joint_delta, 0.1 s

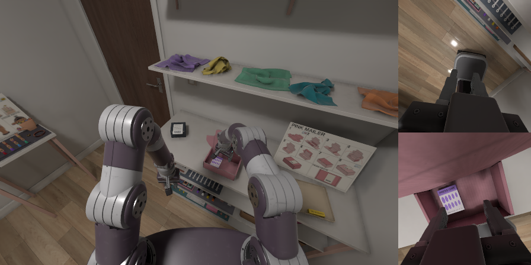R joints -6 42 34 64 -16 31 57, 569 -165 118, 18 -12 -98, -61 -79 -1, 74. L joints -11 35 -3 136 -1 10 12, 362 129 168, 4 -1 -100, 0 -100 1, 30. Torso joints 778. Base. Camera 26 0 858, 72 -1 -70, -1 -100 0

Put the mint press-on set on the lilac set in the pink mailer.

R550419548578491480582500 L500500500500499500501500 B500500500
